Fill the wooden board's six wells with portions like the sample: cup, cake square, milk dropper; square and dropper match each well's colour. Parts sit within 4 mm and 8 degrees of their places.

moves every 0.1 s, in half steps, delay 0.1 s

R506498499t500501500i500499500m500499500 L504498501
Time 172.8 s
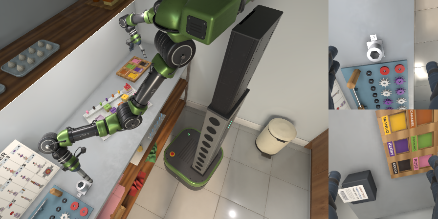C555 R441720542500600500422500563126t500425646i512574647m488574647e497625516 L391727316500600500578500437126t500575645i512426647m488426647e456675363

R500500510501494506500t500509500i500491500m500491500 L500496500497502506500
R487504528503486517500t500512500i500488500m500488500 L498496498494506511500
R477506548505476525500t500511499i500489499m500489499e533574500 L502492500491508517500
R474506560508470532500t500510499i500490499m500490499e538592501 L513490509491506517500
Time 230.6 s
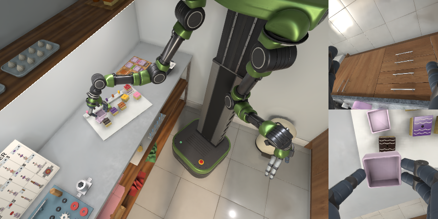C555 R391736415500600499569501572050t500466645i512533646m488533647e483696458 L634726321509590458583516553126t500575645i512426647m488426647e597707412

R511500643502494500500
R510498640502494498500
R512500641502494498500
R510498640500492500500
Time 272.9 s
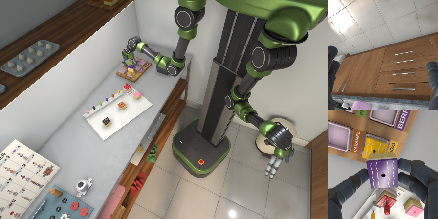C555 R425747535500600499598500480039t500472645i512528646m488528647e512707485 L634726321509590458583516553126t500575645i512426647m488426647e597707412

R528538599502544500500
R522544577502526500500
R515546548500514498500
R508542524
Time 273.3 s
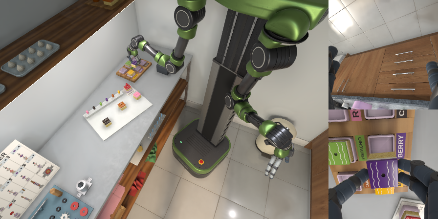C555 R429753552500600499587500451039t500472645i512528646m488528647e511707489 L634726321509590458583516553126t500575645i512426647m488426647e597707412

R504528509
R502514502502500500500t500502500i500497499
R502502500
R502498498
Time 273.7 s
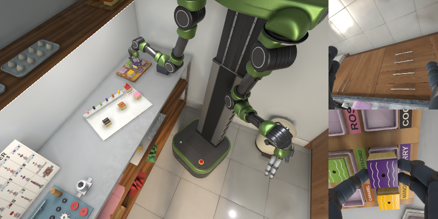C555 R430759556500600499586499449039t500472645i512528646m488528647e510706491 L634726321509590458583516553126t500575645i512426647m488426647e597707412

hold
R502498498
R503500496
R505502495
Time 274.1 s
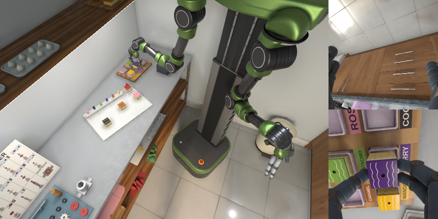C555 R430759556500600500586500449039t500471645i512527646m488527647e510706490 L634726321509590458583516553126t500575645i512426647m488426647e597707412

R505506495
R505508497
R502510498
R502512500
